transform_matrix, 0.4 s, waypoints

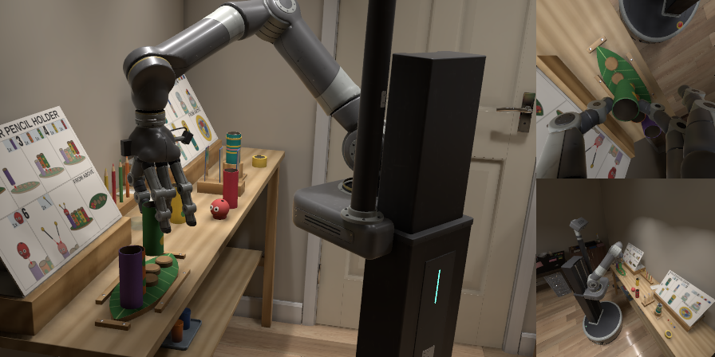R 210 503 173, -1 -1 -100, -100 -5 1, 37, tips 0 -32 175, 30 94 176, 0 29 177, -30 95 176. Base. Camera -850 1088 612, 73 -62 -29, -63 -77 4
matrix: 0.046 -0.999 -0.014 0.210 -0.999 -0.046 -0.006 0.503 0.006 0.015 -1.000 0.173; gripper: 0.037; thumb: 0.000 -0.032 0.175; index: 0.030 0.094 0.176; middle: 0.000 0.029 0.177; ring: -0.030 0.095 0.176
base: 0.000 0.000 0.000

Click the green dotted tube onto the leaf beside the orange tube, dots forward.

matrix: 0.118 -0.993 -0.016 0.194 -0.993 -0.118 -0.001 0.523 -0.001 0.016 -1.000 0.137; gripper: 0.023; thumb: 0.000 -0.021 0.172; middle: 0.000 0.014 0.173
